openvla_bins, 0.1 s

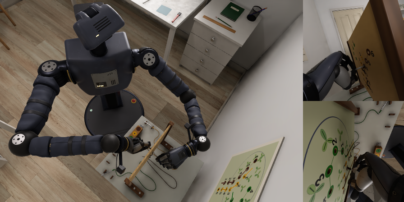R -7 209 855, 92 -10 37, -29 48 83, 8, tips 18 31 107, 18 63 108, 6 43 74, -9 40 66, -22 40 59. L 26 267 836, -82 36 45, 43 -13 89, 0, tips 18 -38 106, 19 -52 108, 7 -45 64, -10 -42 57, -21 -42 52. Base. Camera 1791, 9 -44 -89

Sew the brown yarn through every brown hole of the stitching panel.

128 128 128 128 128 128 21 128 128 128 128 128 128 128 128 128 128 128 128 128 128 128 125 126 129 127 129 130 0 128 128 128 128 128 128 128 128 128 128 128 128 128 128 128 128 128 128
